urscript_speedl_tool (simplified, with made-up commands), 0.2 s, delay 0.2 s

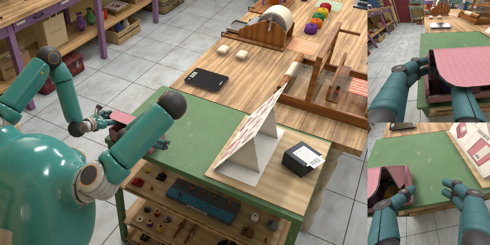R -80 1085 1203, 49 60 63, 80 -1 -60, 53, tips 0 -35 145, 12 34 147, -12 34 146. L -295 1092 1367, 51 35 79, 83 5 -56, 0, tips 0 8 145, 12 -6 146, -12 -6 146. Base. Camera 2057, 1 63 77, 100 -2 0

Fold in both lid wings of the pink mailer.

right: speedl(in_tool([0.043, -0.002, -0.024, -0.27, -0.44, 0.46]), a=5)
right: rq_move(148)
right: set_thumb([0.000, 0.000, 0.000])
right: set_index([0.000, 0.000, 0.000])
right: set_middle([0.000, 0.000, 0.000])
left: speedl(in_tool([0.000, 0.000, 0.000, 0.00, 0.00, 0.00]), a=5)
left: rq_move(255)
left: set_thumb([0.000, 0.000, 0.000])
left: set_index([0.000, 0.000, 0.000])
left: set_middle([0.000, 0.000, 0.000])
set_base([0.000, 0.000, 0.00])
